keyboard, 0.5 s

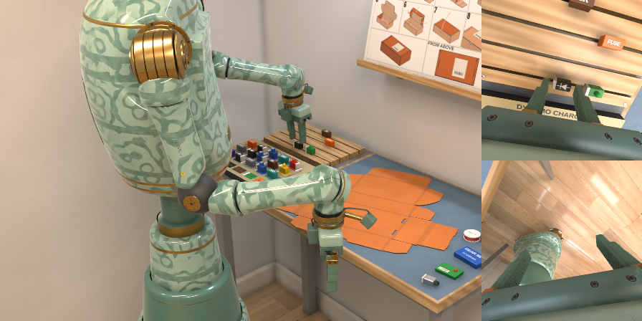R 137 869 1244, 0 100 0, -2 0 -100, 110. L 125 892 2024, 8 100 5, 59 0 -81, 41. Base. Camera 927, -3 43 90, 100 7 0

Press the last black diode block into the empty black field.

L> d1 f16 w1
